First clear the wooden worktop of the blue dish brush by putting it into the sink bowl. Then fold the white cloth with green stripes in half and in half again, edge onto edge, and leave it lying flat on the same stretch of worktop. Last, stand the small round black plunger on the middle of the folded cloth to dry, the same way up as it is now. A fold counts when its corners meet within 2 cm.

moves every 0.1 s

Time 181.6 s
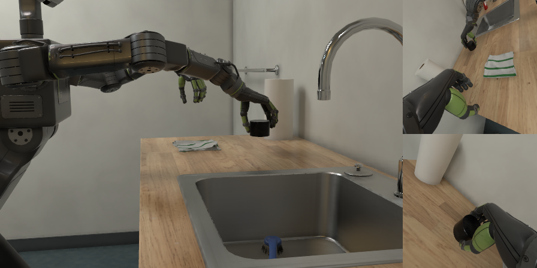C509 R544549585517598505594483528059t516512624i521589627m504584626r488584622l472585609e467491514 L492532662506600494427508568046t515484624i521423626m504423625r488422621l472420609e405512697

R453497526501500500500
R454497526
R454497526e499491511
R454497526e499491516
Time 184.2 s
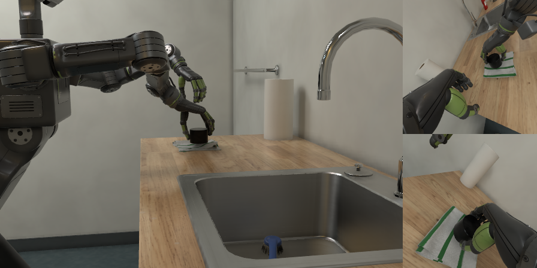C509 R498559612517598505594482528059t515512624i521589627m504584626r488584622l472585609e466491528 L492532662506600494427508568046t515484624i521423626m504423625r488422621l472420609e405512697

R499505499
R499505499
R499504499
R499504499
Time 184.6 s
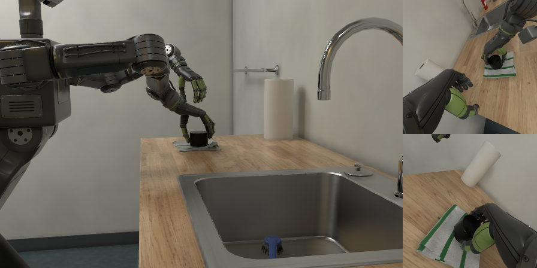C509 R498562613517598505594482528059t515512624i521589627m504584626r488584622l472585609e466493529 L492532662506600494427508568046t515484624i521423626m504423625r488422621l472420609e405512697

R499504499500500501500
R499505499
R499498499500500500500
hold
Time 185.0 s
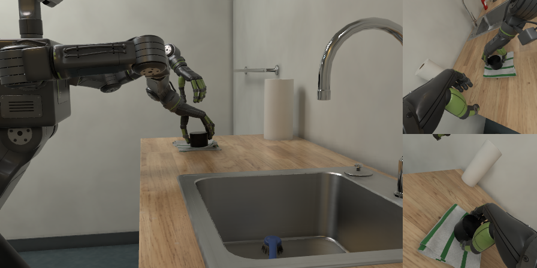C509 R498562613517598505594482528059t514513624i521589627m504584626r488584622l472585609e466493529 L492532662506600494427508568046t515484624i521423626m504423625r488422621l472420609e405512697

R499498498
hold
hold
hold
Rt500513498m501487497
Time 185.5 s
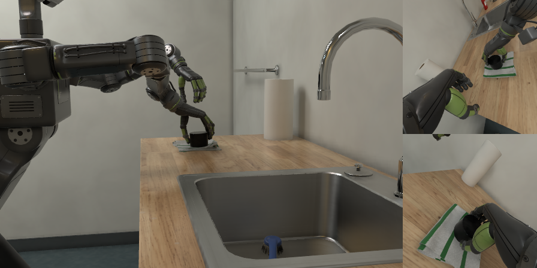C509 R498562612517598505594482528059t514513624i521589627m504584626r488584622l472585609e466493529 L492532662506600494427508568046t515484624i521423626m504423625r488422621l472420609e405512697

Rt500505500m500495500
Rt500499500i500501500m500501500r500501500l500501500
Rt500497500i500503501m500503500r500504500l500502500
Rt500496500i500506500m500505500r500506500l500505499
